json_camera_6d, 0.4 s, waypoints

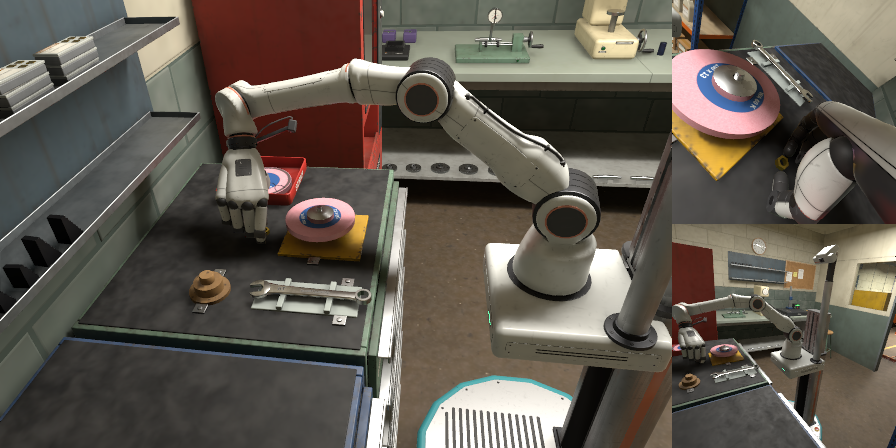R -167 23 1148, 5 82 57, 9 57 -82, 15, tips 24 40 154, 25 91 156, 9 62 106, -14 57 94, -30 56 85. Base. Camera 667, -5 -82 -57
{"arm": {"position": [-0.167, 0.023, 1.148], "rotation": [0.995, -0.092, 0.043, 0.088, 0.570, -0.817], "gripper": 0.015, "thumb": [0.024, 0.040, 0.154], "index": [0.025, 0.091, 0.156], "middle": [0.009, 0.062, 0.106], "ring": [-0.014, 0.057, 0.094], "little": [-0.030, 0.056, 0.085]}, "base": [0.000, 0.000, 0.000]}

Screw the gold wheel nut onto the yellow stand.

{"arm": {"position": [-0.167, 0.023, 1.149], "rotation": [0.995, -0.091, 0.043, 0.088, 0.572, -0.815], "gripper": 0.007, "thumb": [0.024, 0.045, 0.154], "index": [0.025, 0.085, 0.156], "middle": [0.009, 0.062, 0.106], "ring": [-0.014, 0.057, 0.094], "little": [-0.030, 0.055, 0.085]}, "base": [0.000, 0.000, 0.000]}
